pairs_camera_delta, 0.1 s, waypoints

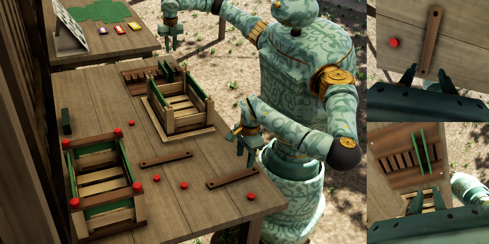R -58 -347 1641, 0 81 58, 94 -20 28, 24. L 212 125 1196, 0 81 59, -40 -54 74, 54. Base. Camera 869, 0 -81 -59

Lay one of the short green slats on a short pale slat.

R: position x=+0 y=+27 z=+82 rotation rx=+0.3 ry=+0.2 rz=-0.2 | L: position x=-1 y=+0 z=-1 rotation rx=-0.1 ry=-0.2 rz=-0.8 | base forward=+0 left=+1 turn_left=-0.1
